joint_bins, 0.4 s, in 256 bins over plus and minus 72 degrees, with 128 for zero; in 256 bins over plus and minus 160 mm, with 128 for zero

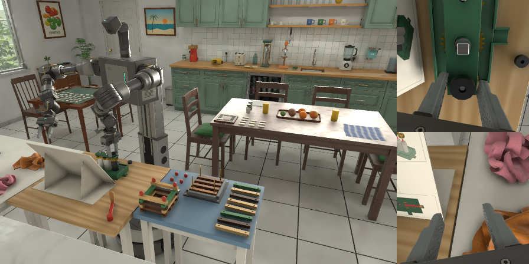R joints 81 59 -115 120 -14 -29 -89, 531 -254 208, 58 40 -70, 57 -82 0, 52. L joints 89 16 -125 129 -62 -22 -68, 340 157 141, 0 0 -100, -100 -8 0, 39. Torso joints 912. Base. Camera 1134 1396 880, -73 -56 -40, -61 79 -1

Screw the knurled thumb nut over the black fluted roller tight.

128 128 128 128 128 128 128 120 127 129 129 127 127 128 212 90 129 128 128 128
